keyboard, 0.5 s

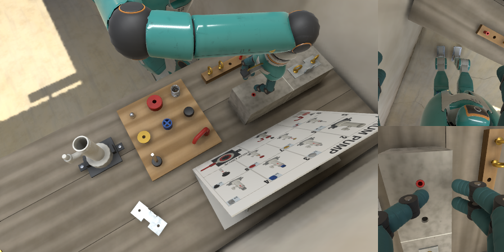R 176 575 358, -10 98 17, -51 -19 84, 26, tips 0 -23 146, 12 20 147, -12 20 146. L 272 391 652, 0 100 0, -61 0 -80, 126, tips 0 75 145, 12 -74 147, -12 -74 147. Camera 1568, -1 93 36, 100 1 0

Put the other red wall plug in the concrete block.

R> a1 f6 w36 k2 l1 x2
